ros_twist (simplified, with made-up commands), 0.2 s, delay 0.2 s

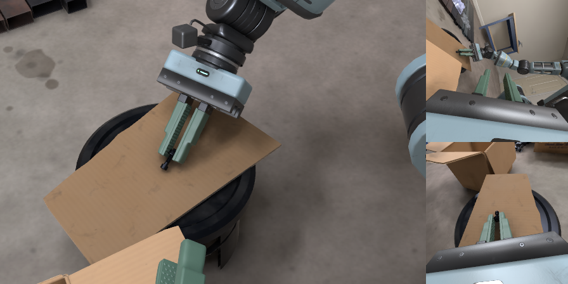R 437 -284 170, 46 68 -56, 83 -56 0, 12. L 433 6 367, -17 -99 0, -49 8 87, 30. Camera 430 312 889, -5 -64 -76, -100 6 1

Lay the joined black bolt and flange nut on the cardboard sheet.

right_twist: {linear: {x: 0.000, y: 0.000, z: 0.000}, angular: {x: 0.00, y: 0.00, z: 0.00}}
right_gripper: {position: 0.032}
left_twist: {linear: {x: 0.000, y: 0.000, z: 0.000}, angular: {x: 0.00, y: 0.00, z: 0.00}}
left_gripper: {position: 0.030}
